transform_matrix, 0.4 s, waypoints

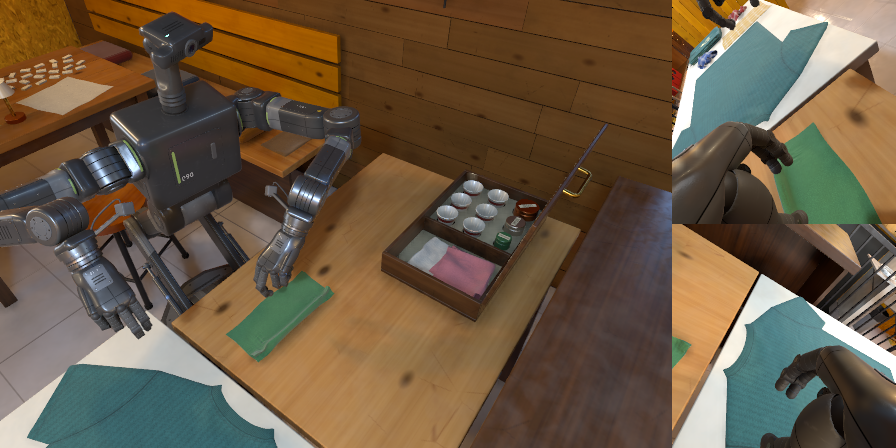R 481 -370 203, 0 6 -100, 100 -5 -1, 44, tips 15 17 124, 24 76 125, 6 76 125, -10 40 66, -22 39 60. L 527 -78 107, 0 0 -100, -8 100 0, 46, tips 15 -16 124, 24 -77 125, 6 -78 125, -10 -40 66, -21 -39 60. Base. Camera 1130 -452 899, -54 51 -67, 70 72 -2
right matrix: 0.050 0.999 -0.003 0.481 0.997 -0.050 0.063 -0.370 0.063 -0.006 -0.998 0.203; gripper: 0.044; thumb: 0.015 0.017 0.124; index: 0.024 0.076 0.125; middle: 0.006 0.076 0.125; ring: -0.010 0.040 0.066; little: -0.022 0.039 0.060
left matrix: -0.997 -0.079 -0.003 0.527 -0.079 0.997 -0.001 -0.078 0.003 0.000 -1.000 0.107; gripper: 0.046; thumb: 0.015 -0.016 0.124; index: 0.024 -0.077 0.125; middle: 0.006 -0.078 0.125; ring: -0.010 -0.040 0.066; little: -0.021 -0.039 0.060
base: 0.000 0.000 0.000

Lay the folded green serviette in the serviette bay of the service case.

right matrix: 0.050 0.999 -0.003 0.481 0.997 -0.050 0.063 -0.369 0.063 -0.006 -0.998 0.203; gripper: 0.045; index: 0.023 0.077 0.125; ring: -0.010 0.040 0.065; little: -0.021 0.039 0.060
left matrix: -0.996 -0.087 0.003 0.534 -0.087 0.996 -0.002 -0.085 -0.003 -0.003 -1.000 0.015; gripper: 0.047; index: 0.024 -0.078 0.125; little: -0.022 -0.039 0.060
